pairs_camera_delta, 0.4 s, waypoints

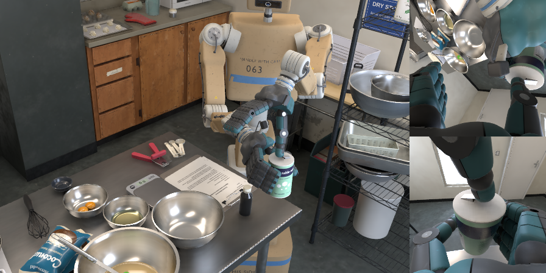R 254 129 1517, 56 68 -48, -80 28 -53, 72, tips 0 -51 180, 43 46 183, 14 46 183, -14 46 183, -43 46 183. L 168 3 1449, -46 89 -1, 85 44 31, 156, tips 0 94 181, 43 -93 183, 14 -93 183, -14 -93 183, -43 -93 183. Camera 1113, 3 -85 -53

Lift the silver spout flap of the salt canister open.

R: position x=-1 y=+1 z=+1 rotation rx=+0.7 ry=-0.2 rz=-0.5 grip=-15 thumb thumb_x=+0 thumb_y=+21 thumb_z=-3 index index_x=+0 index_y=-9 index_z=-1 middle middle_x=+0 middle_y=-9 middle_z=-1 ring ring_x=+0 ring_y=-10 ring_z=-1 little little_x=+0 little_y=-10 little_z=-1 | L: position x=+9 y=-7 z=-2 rotation rx=+0.2 ry=-0.1 rz=-0.3 thumb thumb_x=+0 thumb_y=+5 thumb_z=-2 index index_x=+0 index_y=+0 index_z=+0 middle middle_x=+0 middle_y=+0 middle_z=+0 ring ring_x=+0 ring_y=+0 ring_z=+0 little little_x=+0 little_y=+0 little_z=+0
